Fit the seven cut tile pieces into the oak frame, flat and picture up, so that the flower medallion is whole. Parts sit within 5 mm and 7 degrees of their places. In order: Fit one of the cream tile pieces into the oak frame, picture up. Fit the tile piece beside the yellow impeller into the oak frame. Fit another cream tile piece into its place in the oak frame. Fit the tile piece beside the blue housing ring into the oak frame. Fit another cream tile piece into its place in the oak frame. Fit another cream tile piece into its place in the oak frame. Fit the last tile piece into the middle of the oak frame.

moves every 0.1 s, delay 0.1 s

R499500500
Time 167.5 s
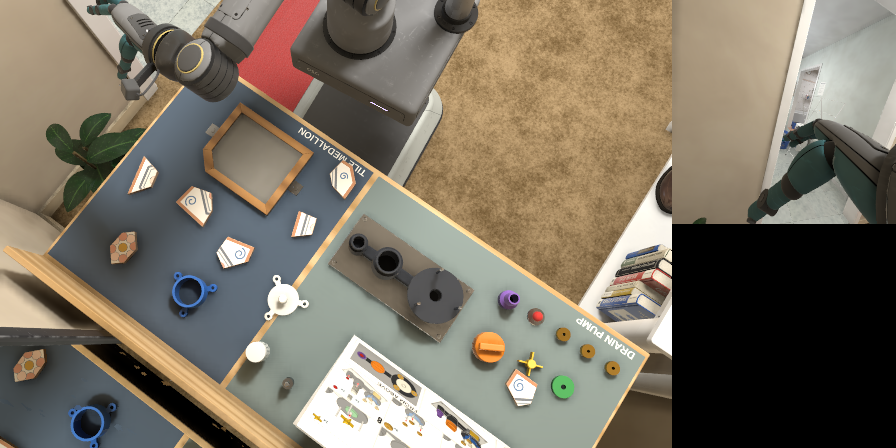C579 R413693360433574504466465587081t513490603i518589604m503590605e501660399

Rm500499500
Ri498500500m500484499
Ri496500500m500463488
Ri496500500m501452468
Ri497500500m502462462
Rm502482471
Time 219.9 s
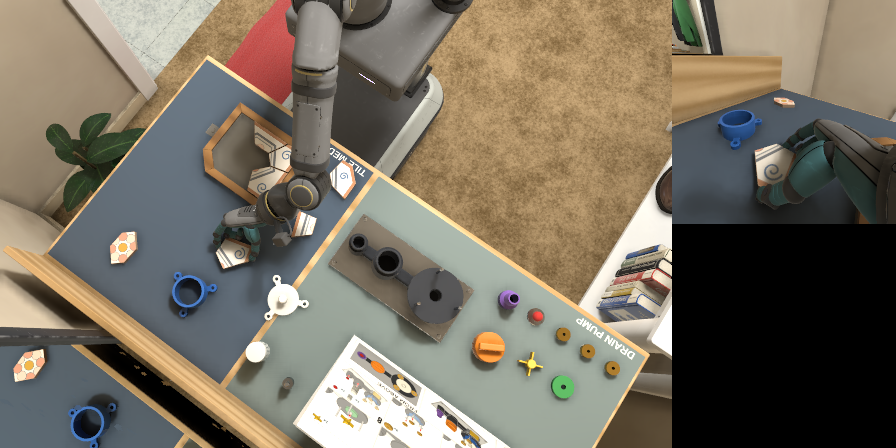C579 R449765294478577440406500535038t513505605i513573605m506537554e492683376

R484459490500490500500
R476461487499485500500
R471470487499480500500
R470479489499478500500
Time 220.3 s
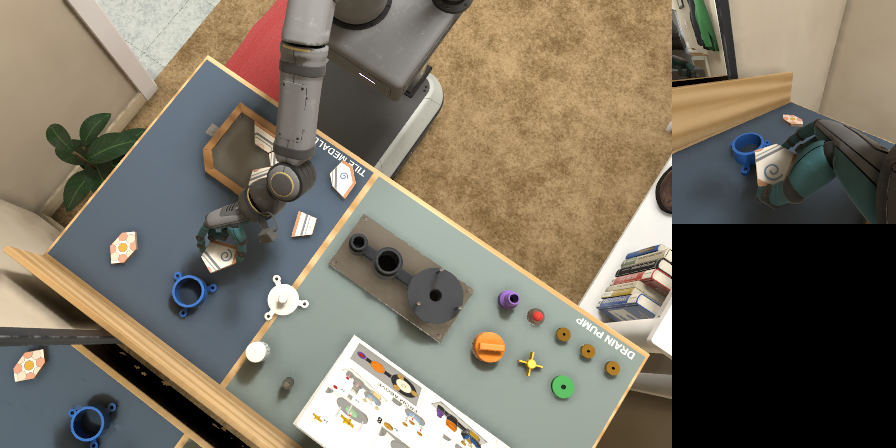C579 R445754291484577438403500526038t513505605i513573605m506538553e490678381

R473488495500477500500
R477493501500477500500
R481496510500476500500
R485498517500476500500
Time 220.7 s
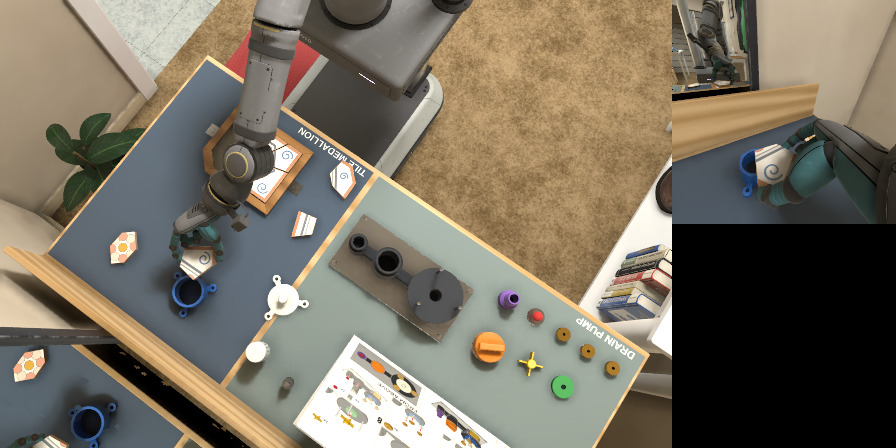C579 R436748289503577436400500496038t513505605i513573605m506538553e485676386

R489499525500476500500
R494501531500477500500e478491532
R499501538500478500500e466494545
R502500542500478499500
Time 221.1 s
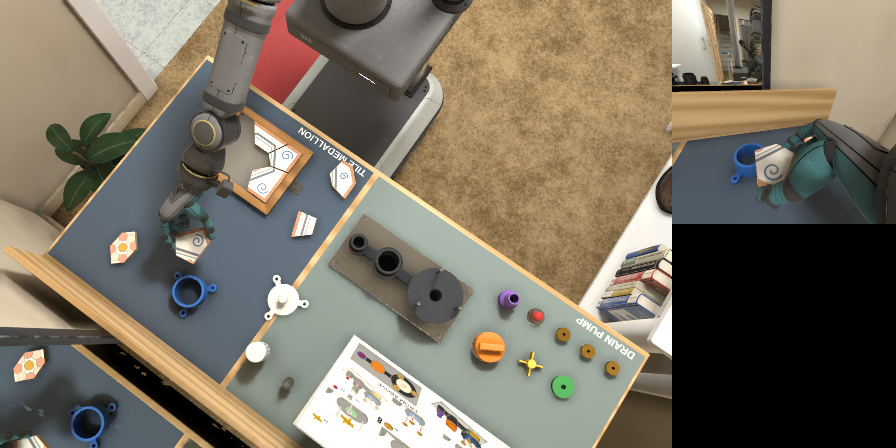C579 R433748297520577439405500468038t513505605i513573605m506538553e480673393

R506498548499478499500
R510498554499478499500
R514499560499478500500
R516500563499479500500e493500561
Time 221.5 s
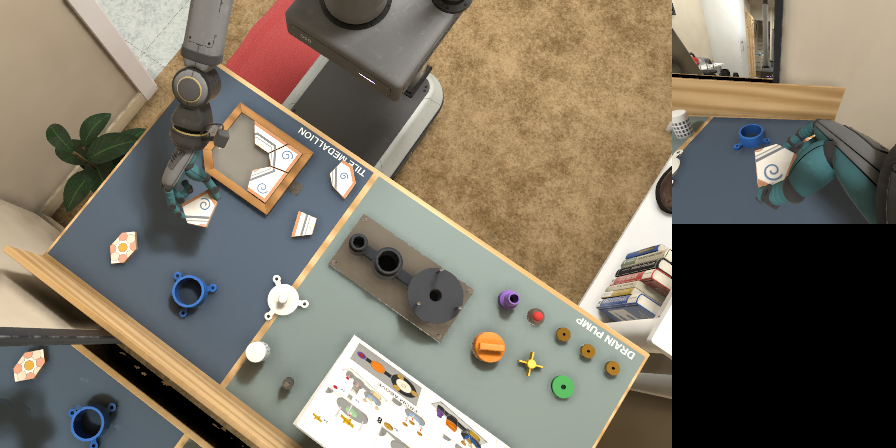C579 R436748314535577446416500445038t513505605i513573605m506538553e468673413

R518503564500480500500e501500556
R519507563500482499500e506500551
R520512561500483499500e508502544
R519517557500485499500e507504538
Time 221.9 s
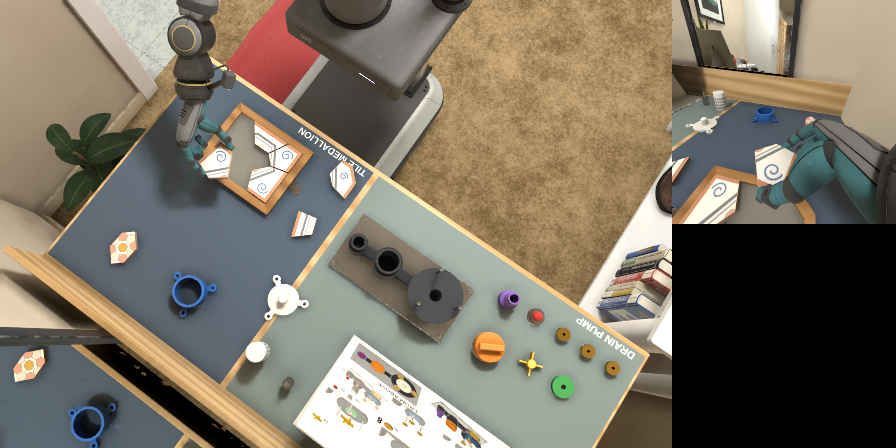C579 R442750336546577456431500428038t513505605i513573605m506538553e467672433

R516522547500488499500e502508531
R512526535500491500500e495512523
R508525521
R504520510500497500500
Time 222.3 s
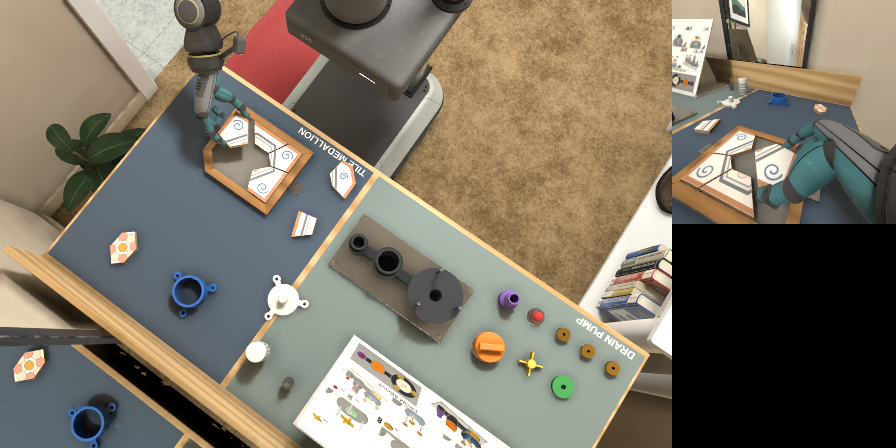C579 R448757352552576462441499419038t513505605i513573605m506538553e469675445

R501512503
R500506500
hold
hold
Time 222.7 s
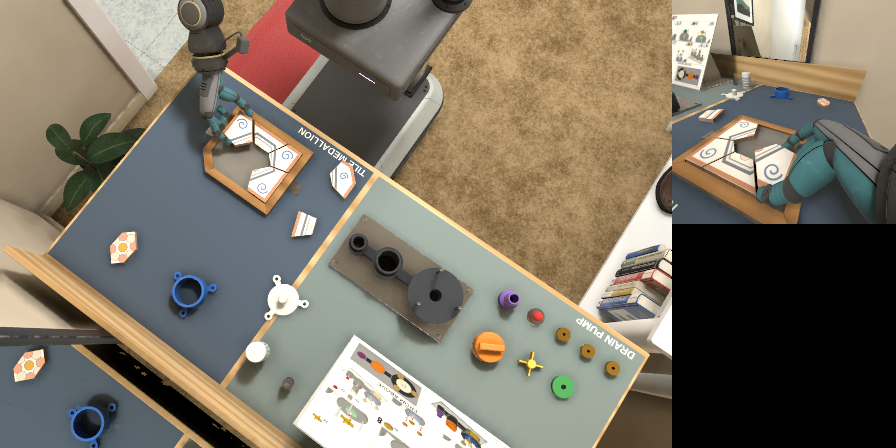C579 R449762354553576463443500418038t513505605i513573605m506538553e466678447

hold
R499502499
R499505499
R499506499
R499505500
R500504500
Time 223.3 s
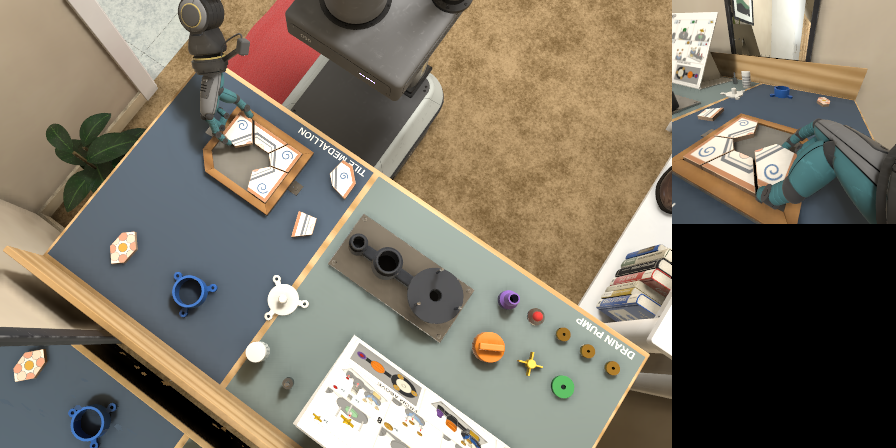C579 R449763353553576463443500418038t513505605i513573605m506538553e464679447

R500504500
R500503500
R500502501
R500500502
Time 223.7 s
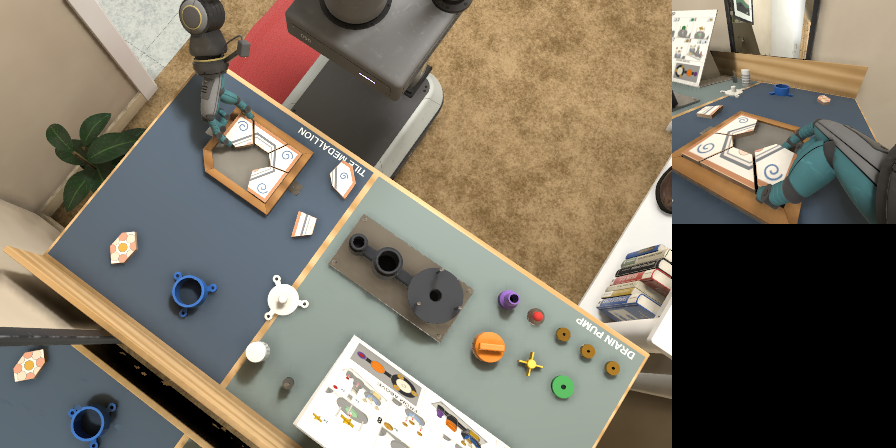C579 R449764354553576463443500418038t513505605i513573605m506538553e463680448

R500500503t501509500i500491500
Rt500503500i500497500
Rt500499500i500501500
Rt499498500i500501500
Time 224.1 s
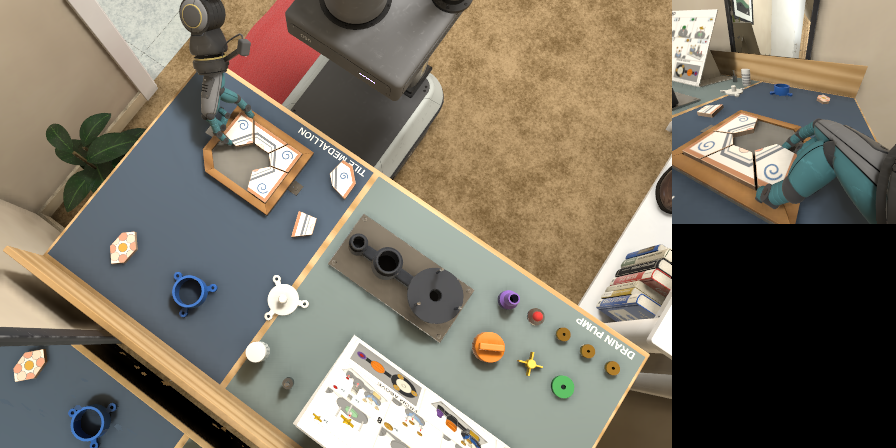C579 R449765354553576463443500418039t513505605i513574605m506538553e464680448

Ri500502500
Rt499498500i500502500
Rt500498500
Rt500498500
hold
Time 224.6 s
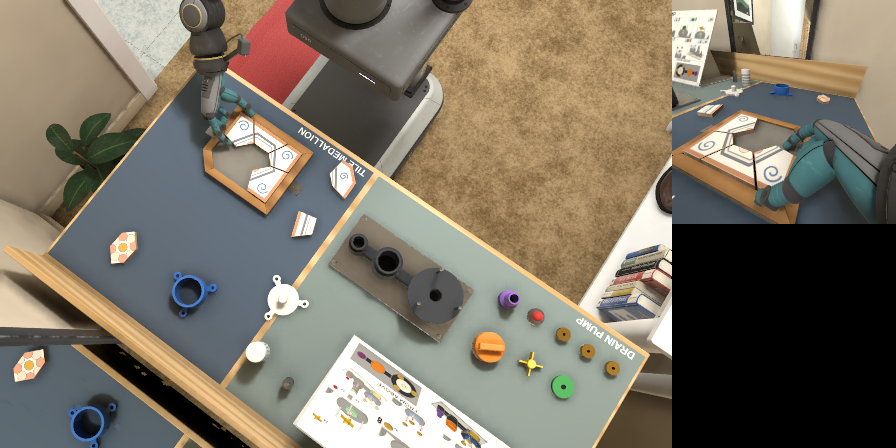C579 R449765355553576463443500418044t513501605i513577605m506538553e464680448

hold
R500494500m500500501
R502487499i500499500m500498510
R511482494500499500500t500501500i501500500m500499507
R523481488500498500500i501500500m500500506
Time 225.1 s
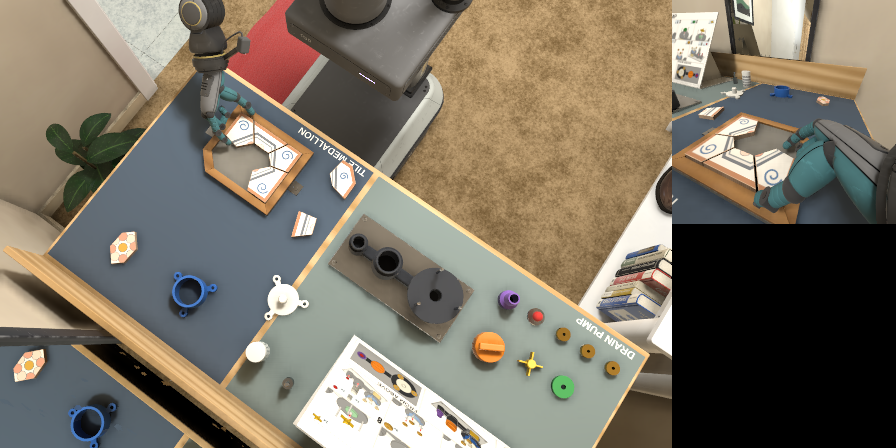C579 R449762354553576463443500418043t513501605i513576605m506537557e465679448

R539484479500495500500i500501500m500500503
R551488473501492500500
R559493469501488501500
R560496467501484501500
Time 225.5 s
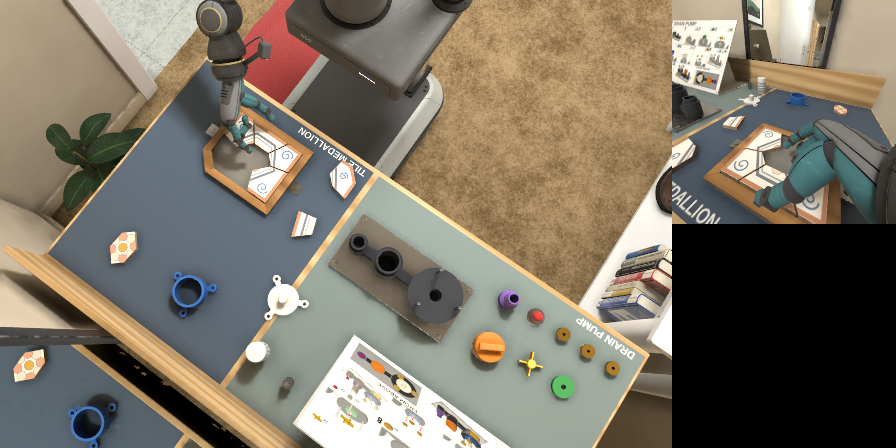C579 R463757347555577467448500415043t513502605i513577605m506536562e469675446

R555499469501480502500
R549501471501477502500
R541502475501476502500
R534502478500476502500
